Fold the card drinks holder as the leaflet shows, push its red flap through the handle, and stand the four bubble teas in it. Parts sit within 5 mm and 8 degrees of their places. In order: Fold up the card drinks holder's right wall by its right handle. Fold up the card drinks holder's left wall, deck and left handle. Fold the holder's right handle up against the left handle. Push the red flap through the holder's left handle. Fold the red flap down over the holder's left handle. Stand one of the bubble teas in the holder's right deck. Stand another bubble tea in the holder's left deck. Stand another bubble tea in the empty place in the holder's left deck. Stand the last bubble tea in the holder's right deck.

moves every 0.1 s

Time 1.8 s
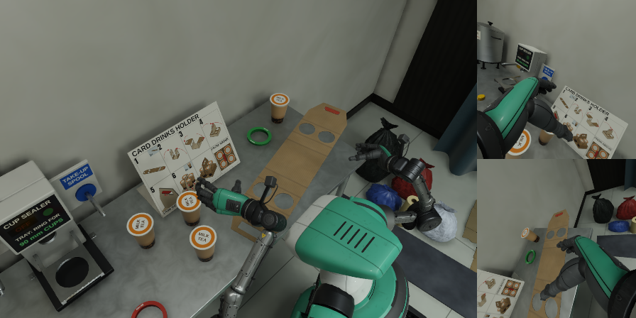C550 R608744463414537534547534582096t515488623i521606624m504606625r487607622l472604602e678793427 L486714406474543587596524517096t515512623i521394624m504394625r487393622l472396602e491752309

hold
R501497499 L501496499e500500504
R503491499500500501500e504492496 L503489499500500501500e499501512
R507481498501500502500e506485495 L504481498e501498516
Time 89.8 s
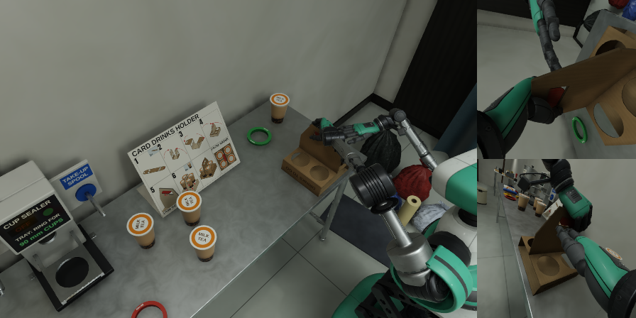C550 R618774495460587470409458500030t556604574i527643597m505653602r483645598l460623585e710789465 L578765503450574544435502424000t515461624i521449624m504447625r488446620l473445609e589692388

R482499487491500511500
R490500493495500506500
hold
hold
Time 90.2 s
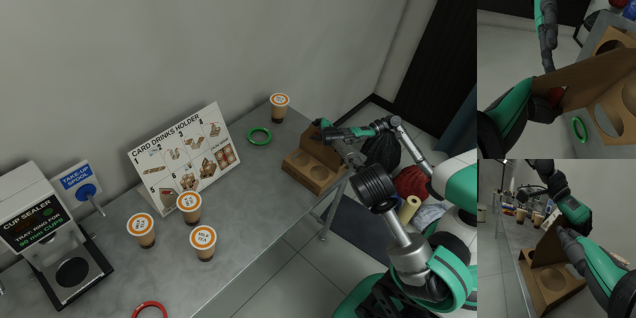C550 R612774492452579463414449504030t556604574i527643597m505653602r483645598l460623585e707792462 L578765503450574544435502424000t515461624i522449624m505447624r488446620l473445609e590692388

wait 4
R500500499
hold
hold
hold
R494501496 Li498521488r501504498
R489501491
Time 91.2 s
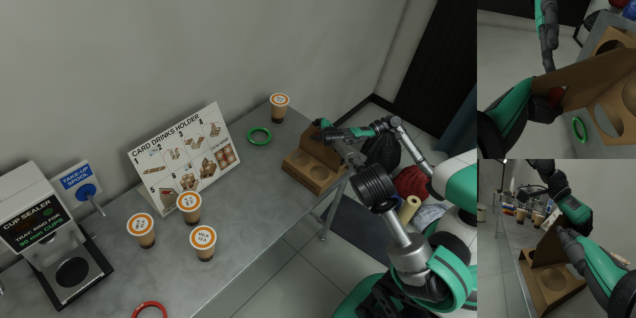C550 R612774491452579463414450504030t556604574i527643597m505653602r483645598l460623585e707792461 L578765503450574544435502424000t515461624i521449624m505447624r488446620l473445609e590692388

R488500490 L500500500
R491500492
R491500492
R492501492i503501499
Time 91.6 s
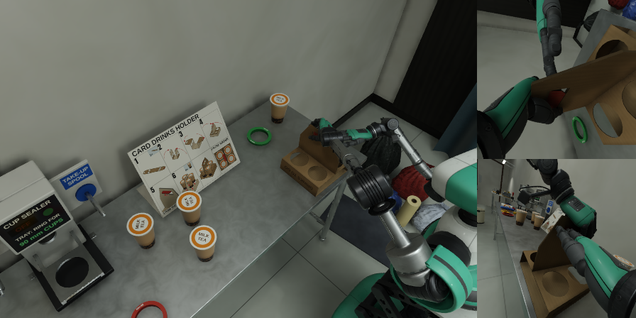C550 R608774488451579463414448505029t556604574i524642598m505653602r483645598l460623585e705793460 L577765502451574545434502425000t514462624i520449624m505447624r488446620l473445609e587693387

R493501493
Li499520489m500507497r500504498l500501500
Ri505502498
Ri506502498
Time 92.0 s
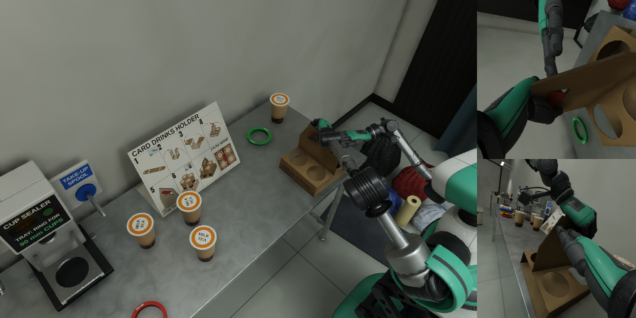C550 R607774487449578463415447506029t556604574i523643598m504653602r483645598l460623585e705794459 L576765502452574546433503425000t514462624i521450624m504447625r488446620l472445609e585694387

R498500497i507502498 Lt506473488i499515492m500505497r501503499
R502500501 Lt502491497i499505498m500502499r500501500
R508500505i508502497 Lt500501500i500499500m500499500r500499500l500499500
R515499504i508502497 Lt500501500i501499500r500499500l500498500
